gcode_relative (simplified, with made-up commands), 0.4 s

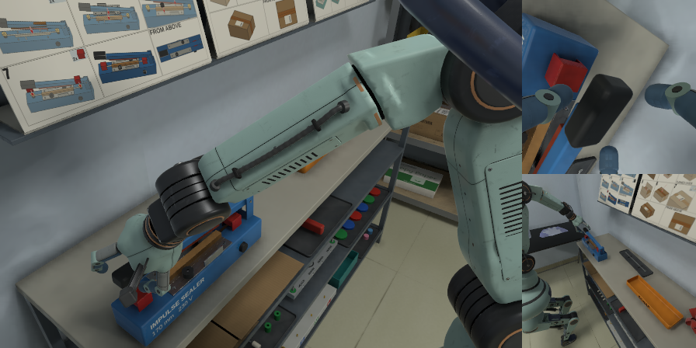R 481 251 996, 60 6 -80, 80 -6 60, 67, tips 0 -42 146, 36 21 146, -36 21 146. Base. Camera 51 494 1489, 47 -68 -57, -82 -58 1

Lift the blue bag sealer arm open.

G91 G1 X1.2 Y-0.2 Z-1.2 A0.0 B0.2 C-0.1 S55.0
M100 (thumb) 0.0 11.2 0.0
M100 (index) -10.3 -5.9 0.1
M100 (middle) 10.3 -5.9 0.1
